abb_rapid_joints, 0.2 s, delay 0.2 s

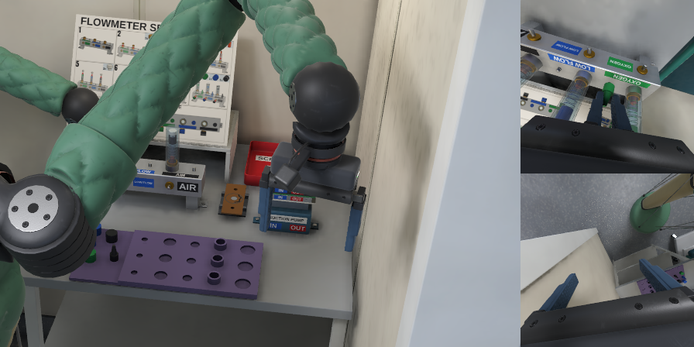R joints 121 14 53 130 49 91 26, 80 -649 564, 0 0 -100, 0 100 0, 110. L joints 96 26 -112 112 52 -73 -70, 776 -4 154, 56 4 -83, -20 97 -9, 15. Torso joints 762. Base. Camera -871 -811 1272, 82 20 -54, 28 -96 7
T_ROB_R: MoveAbsJ [121.0,14.0,52.7,129.6,49.3,90.7,26.1], vmax, fine, tool0;
T_ROB_R: g_MoveTo 110.0;
T_ROB_L: MoveAbsJ [96.4,26.5,-112.1,111.8,51.6,-72.7,-69.9], vmax, fine, tool0;
T_ROB_L: g_MoveTo 15.2;
Set_torso [762.2];
Set_base [0.0,0.0,0.0];

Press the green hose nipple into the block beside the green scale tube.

T_ROB_R: MoveAbsJ [120.9,14.0,52.8,129.8,49.5,90.6,26.0], vmax, fine, tool0;
T_ROB_L: MoveAbsJ [96.5,26.4,-112.5,110.7,51.9,-71.7,-70.7], vmax, fine, tool0;
T_ROB_L: g_MoveTo 0.0;
Set_torso [763.4];
Set_base [-0.1,0.0,0.0];
